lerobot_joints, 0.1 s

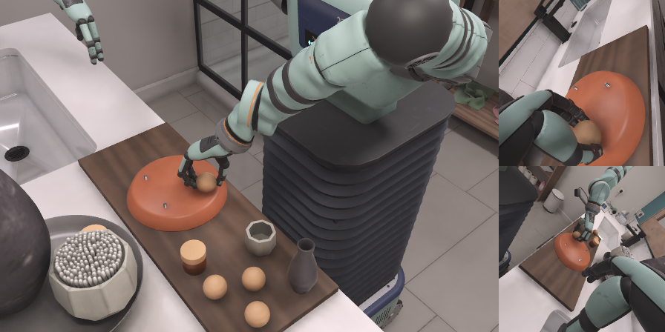R joints 103 88 -90 93 -63 85 88, 481 -297 197, 0 0 -100, 7 100 0, 81, tips 13 -10 103, 18 89 104, 3 90 105. L joints 128 47 -127 125 49 -33 106, 435 42 61, 1 0 -100, -75 66 0, 30, tips 13 -18 104, 18 -60 105, 3 -60 105. Torso joints 228. Base. Camera 771 604 696, -45 -58 -68, -79 61 0
{"right_j1.pos": 102.8, "right_j2.pos": 88.2, "right_j3.pos": -89.7, "right_j4.pos": 92.6, "right_j5.pos": -63.5, "right_j6.pos": 84.8, "right_j7.pos": 87.5, "right_grip.pos": 100, "right_thumb_x.pos": 12.6, "right_thumb_y.pos": -10.3, "right_thumb_z.pos": 103.3, "right_index_x.pos": 17.8, "right_index_y.pos": 89.0, "right_index_z.pos": 104.3, "right_middle_x.pos": 3.4, "right_middle_y.pos": 89.6, "right_middle_z.pos": 105.3, "left_j1.pos": 127.7, "left_j2.pos": 47.0, "left_j3.pos": -126.5, "left_j4.pos": 125.3, "left_j5.pos": 48.6, "left_j6.pos": -33.2, "left_j7.pos": 105.6, "left_grip.pos": 37, "left_thumb_x.pos": 13.0, "left_thumb_y.pos": -17.7, "left_thumb_z.pos": 104.2, "left_index_x.pos": 17.8, "left_index_y.pos": -59.7, "left_index_z.pos": 105.1, "left_middle_x.pos": 2.5, "left_middle_y.pos": -60.2, "left_middle_z.pos": 105.0, "t1.pos": 228.5, "forward.pos": 0.0, "left.pos": 0.0, "turn_left.pos": 0.0}

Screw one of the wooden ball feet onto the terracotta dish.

{"right_j1.pos": 102.8, "right_j2.pos": 88.2, "right_j3.pos": -89.7, "right_j4.pos": 92.5, "right_j5.pos": -63.5, "right_j6.pos": 84.9, "right_j7.pos": 87.4, "right_grip.pos": 100, "right_thumb_x.pos": 12.6, "right_thumb_y.pos": -10.3, "right_thumb_z.pos": 103.3, "right_index_x.pos": 17.8, "right_index_y.pos": 89.0, "right_index_z.pos": 104.3, "right_middle_x.pos": 3.4, "right_middle_y.pos": 89.6, "right_middle_z.pos": 105.3, "left_j1.pos": 131.2, "left_j2.pos": 45.2, "left_j3.pos": -135.2, "left_j4.pos": 118.1, "left_j5.pos": 37.9, "left_j6.pos": -2.3, "left_j7.pos": 79.2, "left_grip.pos": 19, "left_thumb_x.pos": 14.1, "left_thumb_y.pos": -42.7, "left_thumb_z.pos": 97.2, "left_index_x.pos": 16.9, "left_index_y.pos": -43.0, "left_index_z.pos": 100.1, "left_middle_x.pos": 3.3, "left_middle_y.pos": -51.5, "left_middle_z.pos": 102.1, "t1.pos": 228.4, "forward.pos": -0.1, "left.pos": 0.1, "turn_left.pos": 0.0}
